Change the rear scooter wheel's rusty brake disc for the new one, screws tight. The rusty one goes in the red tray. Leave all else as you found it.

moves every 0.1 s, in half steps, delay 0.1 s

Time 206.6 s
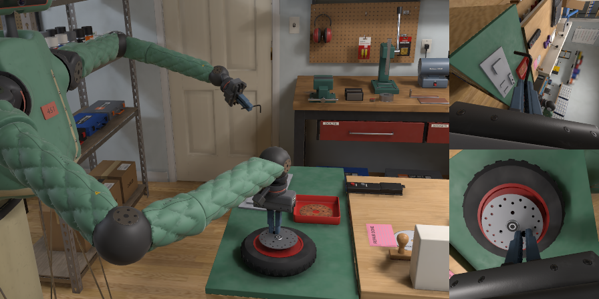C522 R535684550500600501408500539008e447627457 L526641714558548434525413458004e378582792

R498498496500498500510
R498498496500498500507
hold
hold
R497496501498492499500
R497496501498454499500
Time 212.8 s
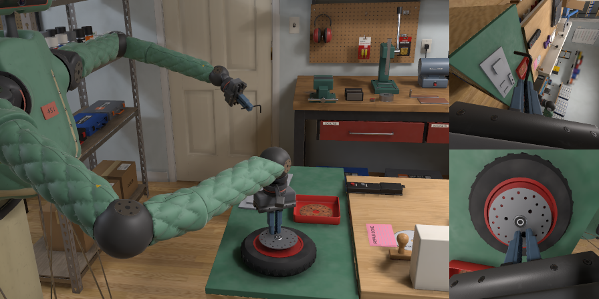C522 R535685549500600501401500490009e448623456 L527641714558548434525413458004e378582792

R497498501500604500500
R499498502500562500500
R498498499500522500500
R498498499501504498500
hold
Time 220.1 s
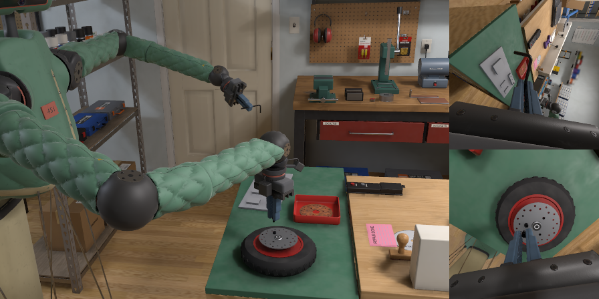C522 R533675547500600499571500430009e450605452 L526641714558548434525413458004e378581792

R493522450500462500500
R495522468500462500500
R497518486500466500500
R497510493500478500500
R498500496500492500500
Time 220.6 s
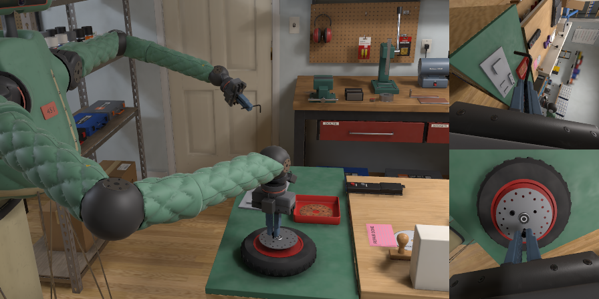C522 R533680539500600500589500454009e446606448 L526641714558548434525413458004e378581792

hold
hold
R495502497
R495508497501500498500
R497510498
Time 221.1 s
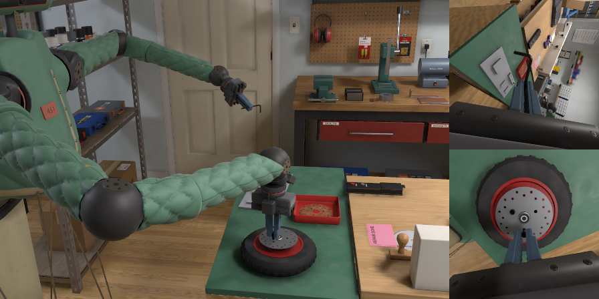C522 R532681539500600500590500456009e446607448 L526640714558548434525413458004e378581792

R498508499
R498506499
R497506498
R497506498
R497504498500506500500
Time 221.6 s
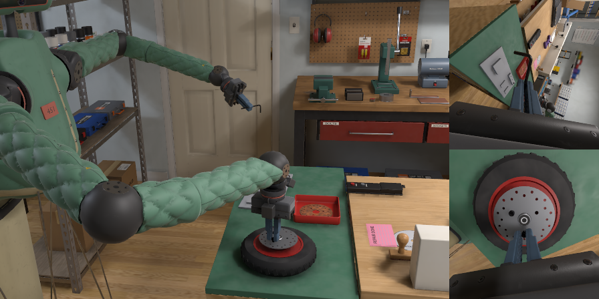C522 R532684539500600500590500456009e446608448 L526641714558548434525413458004e378581792

R498500499500542500500
R497500498500582500500e507512512
R497500498502602501500
R497500498502604501500
R498500499500604500500
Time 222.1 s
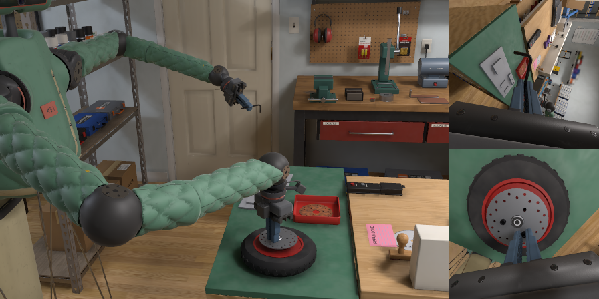C522 R532684539500600500539500408009e445611448 L526641714558548434525413458004e378581792

R498500499500602500500
R498500499500604500500e505516511
R497500498500606500500
R498500496500602500500
R498500496500604500500
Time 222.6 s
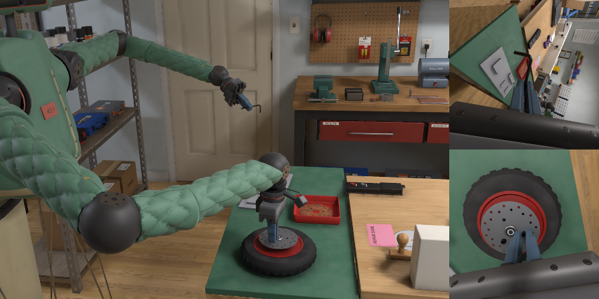C522 R532684539500600500454500411009e444614448 L526640714558548434525413458004e378581792

R498500496500602500500
R497500498500606500500
R497500498500606500500e504518512
R497500498500604500500
R497500498500604500500
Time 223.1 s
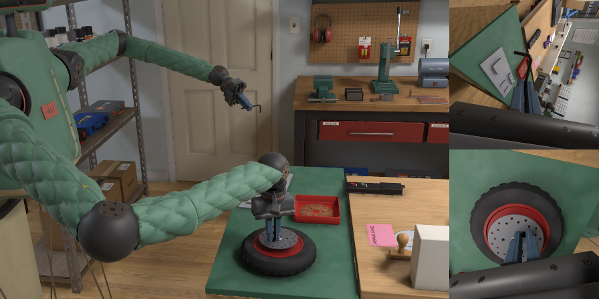C522 R532684539500600500401501488009e443619449 L526640714558548434525413458004e378581792

R497500498500596500500
R497500498500560500500
R497500498502522501500
hold
R497500498500500500500
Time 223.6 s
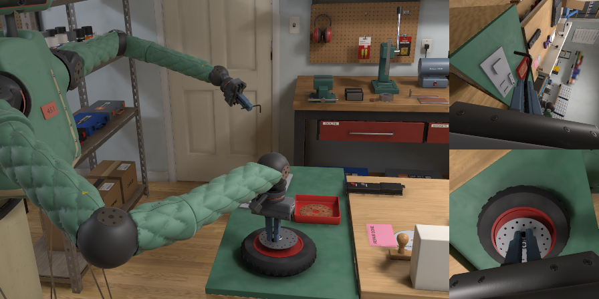C522 R533684539501600501410500543009e442623449 L526640714558548434525413458004e378581792

R497500498500498500510
R497500498500500500506
hold
hold
R497498498500492500500
R498496499500452500500
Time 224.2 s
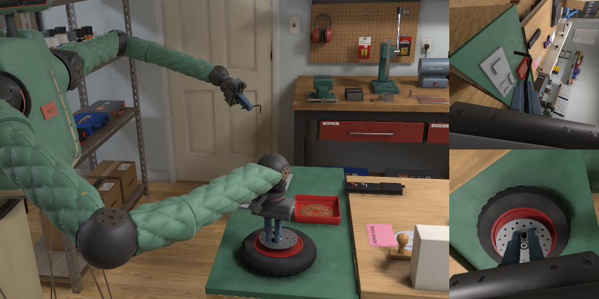C522 R532685539500600501410500543015e442623449 L526640714558548434525413458004e378581792

R498496499500410500500
R498496499498394499500e516478508
R498496499498390499500
R497496498500390500500
R497496498500390500500
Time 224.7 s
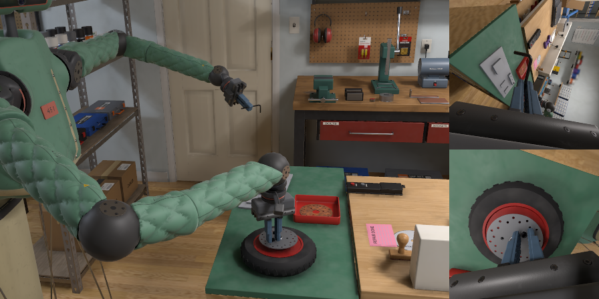C522 R532685539500600500409500459015e443618449 L526641714558548434525413458004e378581792

R498496496500390500500
R497498498500390500500
R498496499501390498500e513480506
R498496499501388498500
R497496498500388500500
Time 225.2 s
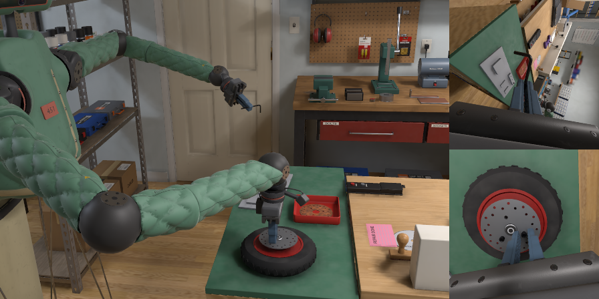C522 R532684539500600500489500401015e444613448 L526641714558548434525413458004e378581792

R498496499500388500500
R499496497500390500500
R497498498500390500500
R497496498500390500500 L484494502
R498496499500390500500e516486513
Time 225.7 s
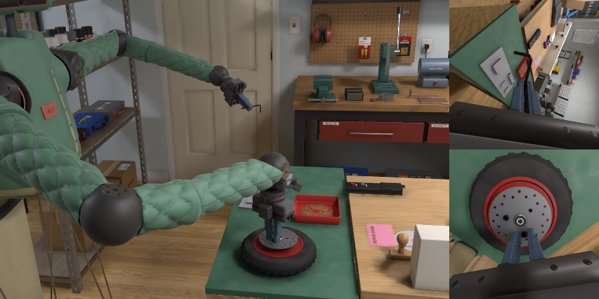C522 R532684539500600500586500449015e446609448 L527640714558548434525413458004e378582792

R498496499500388500500
R497496498500390500500
R497496498501390498500
R497498498500388500500
R497498498500388500500e514486512
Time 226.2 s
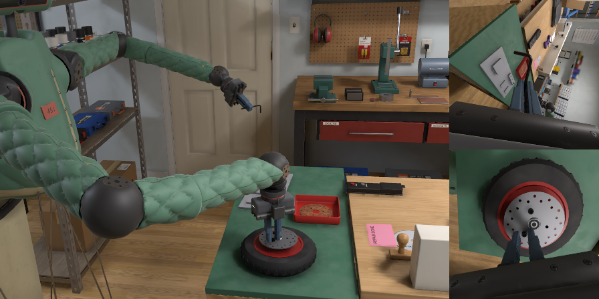C522 R532684539500600500587500549015e446605448 L526641714558548434525413458004e378582792

R498496499500388500500
R499496497500388500500
R498498499500390500500
R498496499500390500500
R497496498500392500500
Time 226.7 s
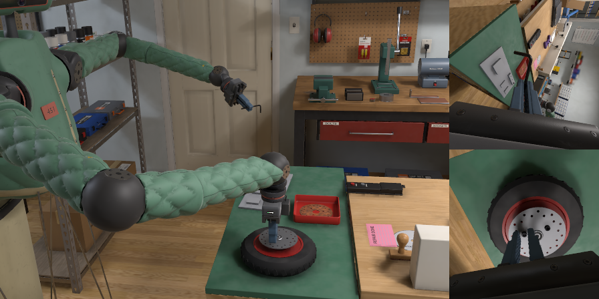C522 R532684539500600500500500600015e447601448 L527641714558548434525413458004e378582792

R497496498500392500500e511488509
R498496499501398498500
R498496499500434500500
hold
hold
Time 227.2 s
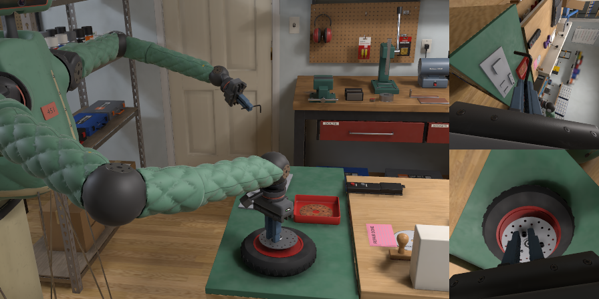C522 R532684539500600500436500577015e448599448 L527641714558548434525413458004e378582792

R498498499501500498485
hold
hold
hold
R497496498500508500500
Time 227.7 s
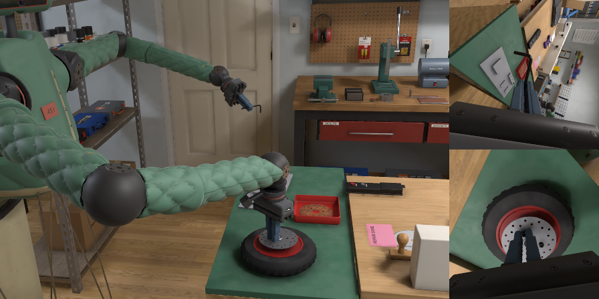C522 R532684539501600501436500576008e448599448 L527641714558548434525413458004e378582792

R497496498500546500500
R497496498500588500500
R497496498500606500500
R497496498500610500500e508512513
R497496498502610501500
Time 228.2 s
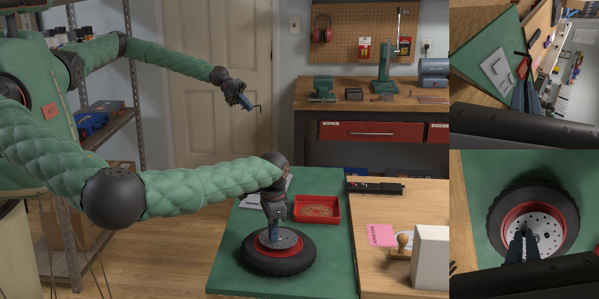C522 R532684539501600500496500600008e447601448 L527641714558548434525413458004e378582792

R497496498502610501500
R497496498500612500500
R497496498500610500500
R497496498500612500500e508514513
R497496498500610500500
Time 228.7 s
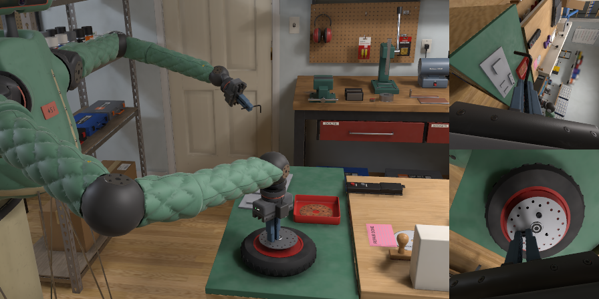C522 R533684539500600500584500554008e447604448 L527641714558548434525413458004e378582792

R497496498500612500500
R497496498501610498500
R497496498501610498500e507516512
R497496498502610501500
R497496498502610501500
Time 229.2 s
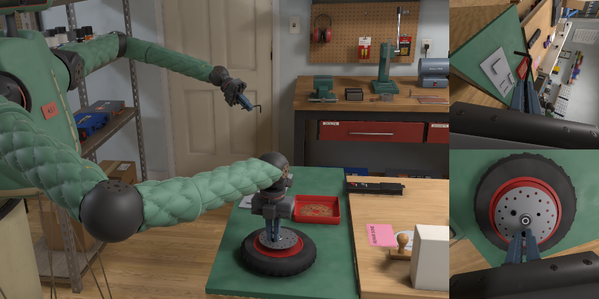C522 R533684539500600500584500445008e446608448 L527641714558548434525413458004e378582792

R497496498500612500500
R497496498500612500500e507516512
R497496498500608500500
R497496498500608500500
R497496498500610500500
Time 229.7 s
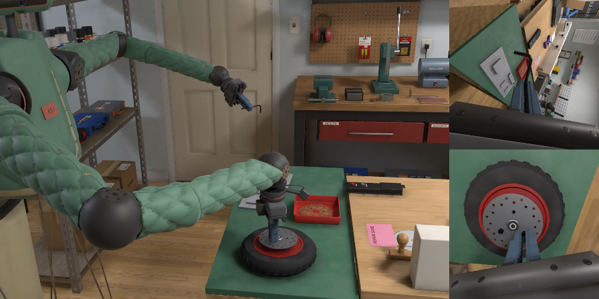C522 R532684539501600500495500400008e445612448 L527641714558548434525413458004e378582792

R497496498502610501500 L482492505
R497498498502612501500e506518513
R497496498500610500500
R497496498500610500500
R497496498500610500500
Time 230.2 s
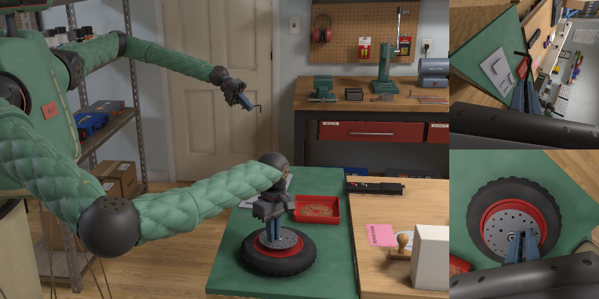C522 R532684539501600500416501445008e444616448 L527641714558548434525413458004e378582792

R497496498502610501500
R497498498502608501500e506522516
R497498498500604500500
R497498498500564500500
R497496498500524500500
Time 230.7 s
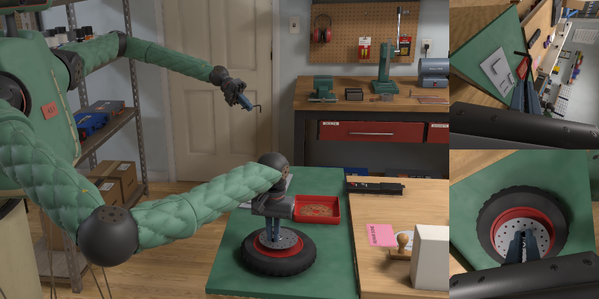C522 R533684539501600500408501539008e442621449 L527641714558548434525413458004e378582792

hold
hold
R497496498500498500510
R497496498500498500507
hold
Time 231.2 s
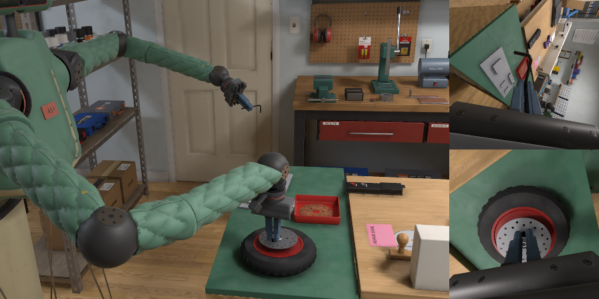C522 R532684539501600500410501543017e442622449 L527641714558548434525413458004e378582792

R498498499
R498500499500492500500
R498498499500454500500
R498496499500412500500
R498496499500392500500
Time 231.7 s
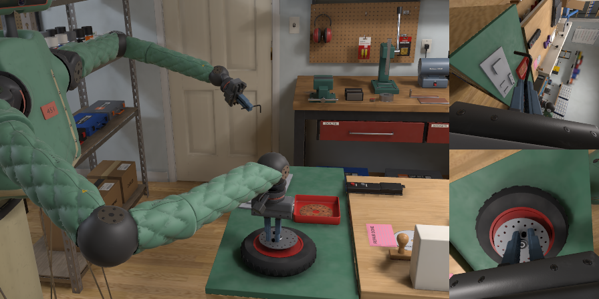C522 R533684539500600500400500509015e442621449 L527641714558548434525413458004e378582792

R497498498500392500500e514480507
R497498498500390500500
R498496496500390500500
R497498498500392500500
R498496499501392498500
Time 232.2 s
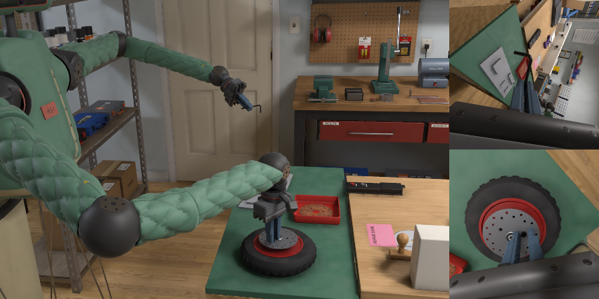C522 R532684539500600500441500419015e444615448 L526641714558548434525413458004e378582792

R498496499501390498500e513484509
R497498498498390499500
R497496498498390499500
R498496499500390500500
R498498499500388500500
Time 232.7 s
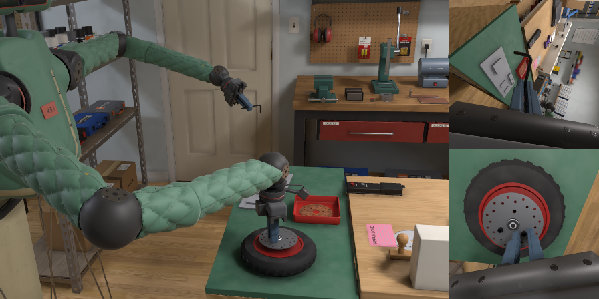C522 R532684539500600500541500409015e445610448 L526641714558548434525413458004e378582792

R498498499500390500500e512484508
R497496498500390500500
R498496496500390500500
R497498498500388500500
R498496499500390500500
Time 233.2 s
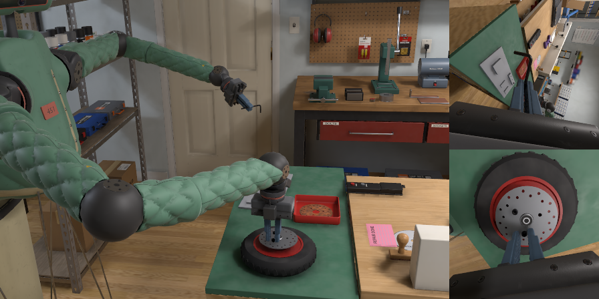C522 R532684539500600500599500489015e446606448 L527641714558548434525413458004e378582792

R498496499500388500500
R498498499500390500500e512488511
R498498499500392500500
R498496499500392500500
R497498498500392500500
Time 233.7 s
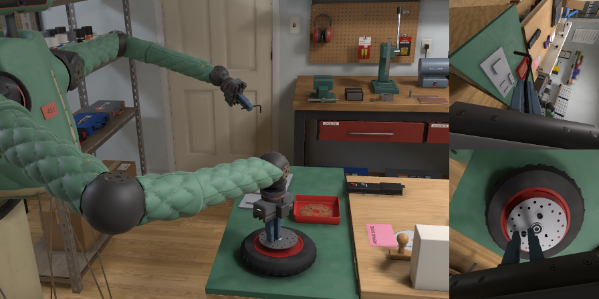C522 R533684539501600500567500574015e447603448 L527641714558548434525413458004e378582792

R497498498500388500500
R497498498500390500500e514492514
R498496499500392500500
R498496499500388500500
R497498498500396500500
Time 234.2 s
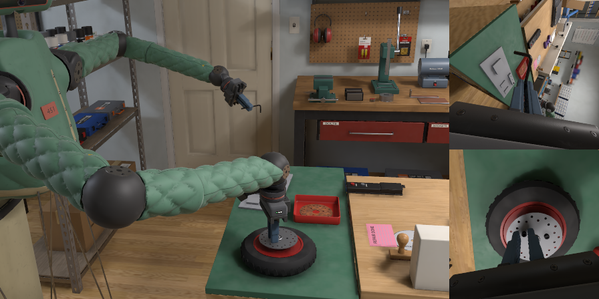C522 R533684539500600500460500592015e448600448 L527641714558548434525413458004e378582792

R497498498500436500500
hold
hold
R498498496500500500485
hold
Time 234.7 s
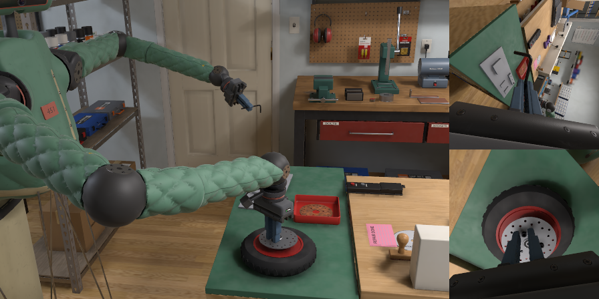C522 R532684539500600500436500577015e448599448 L527641714558548434525413458004e378582792

R498496499
hold
R498496499501508498500
R498496499501546498500e509502511
R498496499500588500500
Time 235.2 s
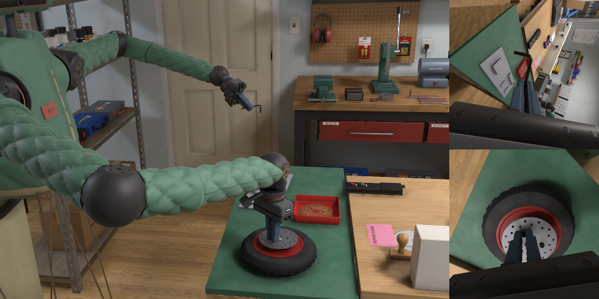C522 R532684539500600501441500581009e448599448 L527641714558548434525413458004e378582792

R498496499500608500500
R498496499500608500500
R499496497501610498500
R499496497501612498500
R499496497500610500500e508514513
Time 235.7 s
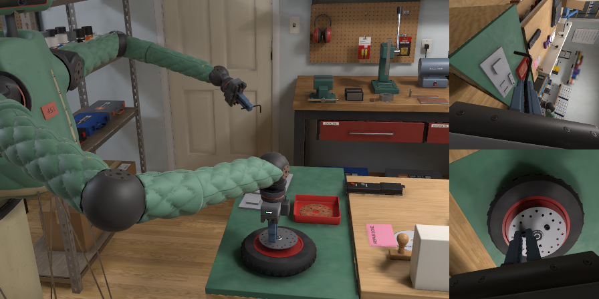C522 R532684539500600500536500593008e447602448 L527641714558548434525413458004e378582792

R499496497500612500500
R499496497501612498500
R498496496501610498500
R498496496500612500500e508514513
R498496496500610500500
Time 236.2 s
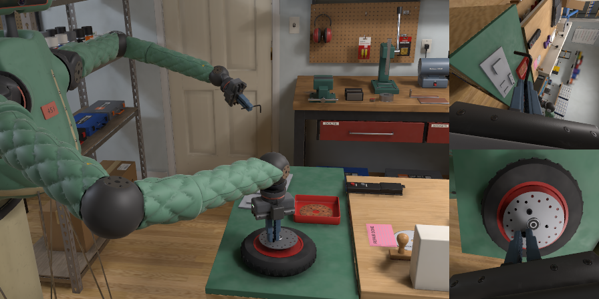C522 R533684539500600500600500504008e446606448 L527641714558548434525413458004e378582792

R498496496500610500500
R498496496500610500500
R498496496500610500500
R495496497500610500500e507514512
R495496497500612500500
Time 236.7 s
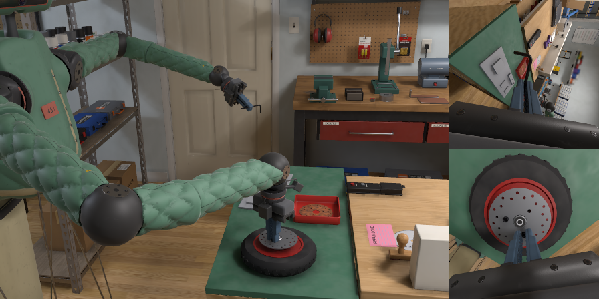C522 R533684539501600500555500416008e445610448 L527641714558548434525413458004e378582792

R495496497500612500500
R495496497499610502500
R495496497501610503500
R497496498502610501500e506520513
R497496498500608500500
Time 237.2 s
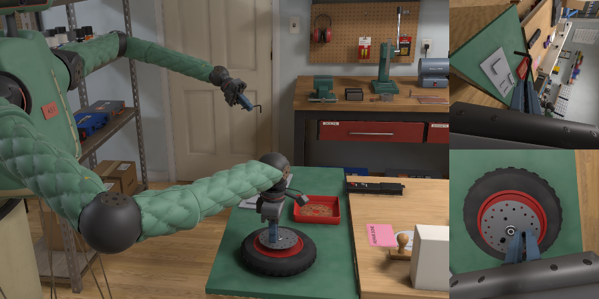C522 R533684539500600500454500411008e444614448 L527641714558548434525413458004e378582792

R497496498500610500500
R496496499500612500500
R496496499502612501500e506520513
R496496499502612501500
R496496499502612501500
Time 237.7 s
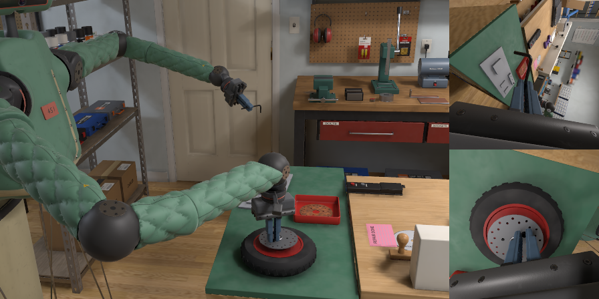C522 R533684539500600500401500484008e443618448 L527641714558548434525413458004e378582792

R497496498500602500500
R498496499500564500500
hold
hold
hold
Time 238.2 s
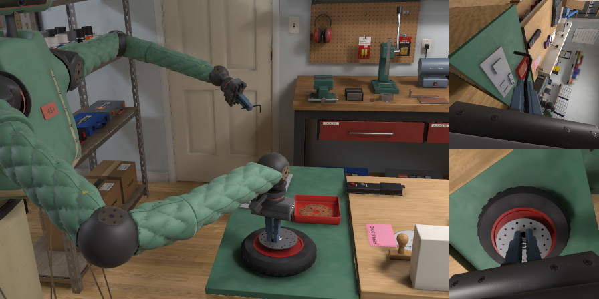C522 R532684539500600500410500543008e442622449 L526641714558548434525413458004e378582792

R498496499500500500510
R498496499501500498506
hold
hold
R497498498500476500500
R497498498500430500500e513486509
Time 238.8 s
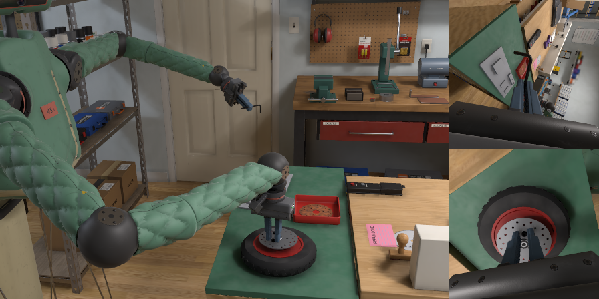C522 R533684539501600500407500536014e442622449 L526641714558548434525413458004e378582792

R497498498500400500500
R498496499500392500500
R497498498500390500500
R497496498500388500500
R497498498498392499500e514480507
